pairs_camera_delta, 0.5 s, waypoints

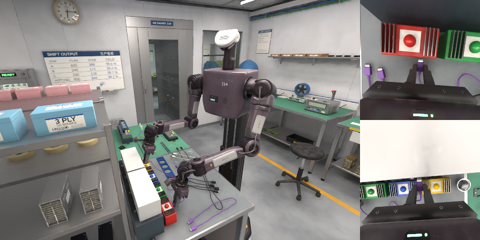R -223 264 1111, -22 94 25, -44 -32 84, 16. L -22 449 931, -22 94 25, -44 -32 84, 16. Base. Camera 790, -2 -93 -36

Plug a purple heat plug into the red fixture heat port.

R: position x=-15 y=+1 z=-7 rotation rx=+0.0 ry=+0.0 rz=+0.1 grip=-7 | L: position x=-14 y=+2 z=-6 rotation rx=-0.3 ry=+0.4 rz=+0.5 grip=-7 | base forward=+0 left=+0 turn_left=+0.0
